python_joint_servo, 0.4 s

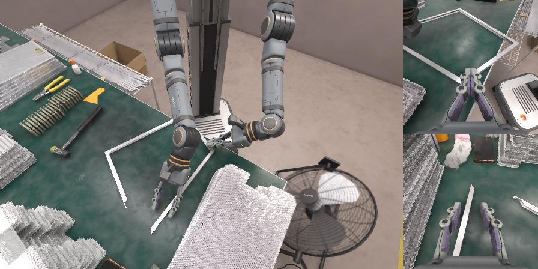R joints 30 0 47 -43 -41 -121, 693 -317 784, 63 -44 -64, -58 -82 0, 44. L joints 40 -15 25 45 -77 69, 500 -120 787, -22 -80 -57, -96 26 0, 0. Torso joints 755. Camera 879 -245 1436, -54 13 -83, 20 98 1
right.servo_j([0.515, -0.002, 0.827, -0.748, -0.716, -2.105])
right.gripper.move(0.044)
left.servo_j([0.695, -0.261, 0.428, 0.792, -1.341, 1.211])
left.gripper.move(0.000)
torso.move(0.755)

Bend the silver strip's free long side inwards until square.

right.servo_j([0.434, -0.007, 0.945, -0.837, -0.915, -1.902])
left.servo_j([0.711, -0.261, 0.386, 0.787, -1.314, 1.200])
